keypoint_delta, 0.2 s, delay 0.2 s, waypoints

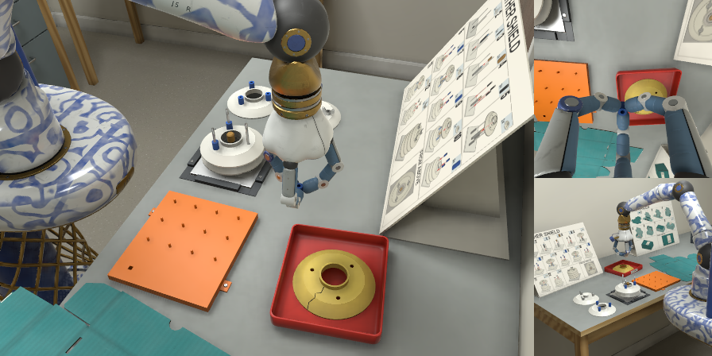R 18 499 488, 1 100 -2, 68 -2 -73, 8, tips 0 -12 132, 10 6 132, -10 6 132. Base. Camera 614, -4 69 72, 100 6 0

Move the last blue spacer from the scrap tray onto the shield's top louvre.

R476500555509501499491501505t500503498i497498498m503498498 B500500500
